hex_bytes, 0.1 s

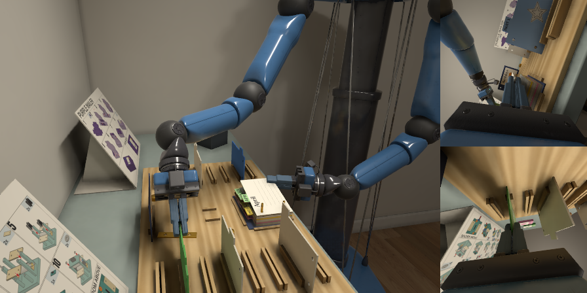R -78 386 522, 16 67 -72, 98 0 22, 6. L 158 423 815, -100 -4 8, -3 99 12, 2. Base. Camera 489, 0 36 93, 100 -1 0

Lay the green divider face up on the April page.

800800800800800800FEB804804803800800800D3B800800800
